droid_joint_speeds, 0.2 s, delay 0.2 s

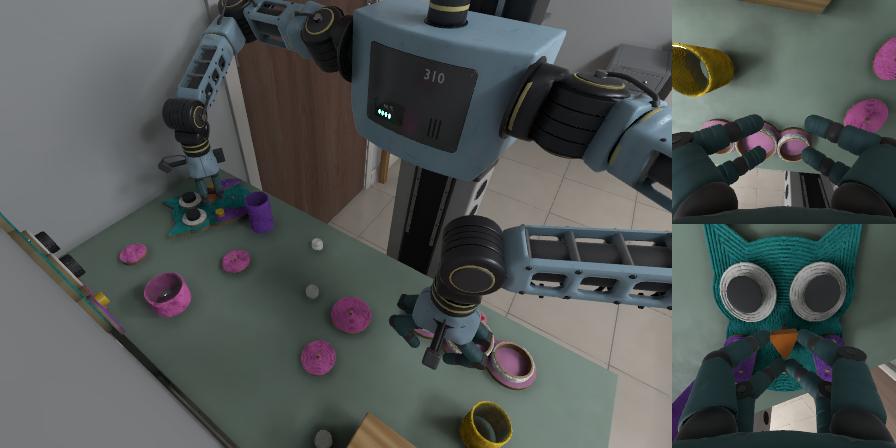R joints 56 94 -80 120 -100 68 -38, 342 -404 41, 0 0 -100, -40 -92 0, 25, tips 19 -21 131, 19 20 132, -19 8 131, -19 -5 131. L joints 98 70 -110 134 -97 79 -13, 348 231 102, 0 0 -100, 23 -97 0, 35, tips 18 26 110, 19 -26 110, -19 -25 110, -19 26 110. Torso joints 669. Base. Camera 625 281 618, -52 -47 -72, -67 74 -1

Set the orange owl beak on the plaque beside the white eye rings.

[0.00, -0.08, 0.01, -0.11, 0.01, 0.01, 0.27, 0.91, 0.000, 0.000, 0.000, 0.000, 0.000, 0.000, 0.000, 0.000, 0.000, 0.000, 0.000, 0.000, 0.00, 0.00, 0.00, 0.00, 0.00, 0.00, 0.00, 0.69, 0.000, 0.000, 0.000, 0.000, 0.000, 0.000, 0.000, 0.000, 0.000, 0.000, 0.000, 0.000, 0.000, 0.000, 0.000, 0.00]
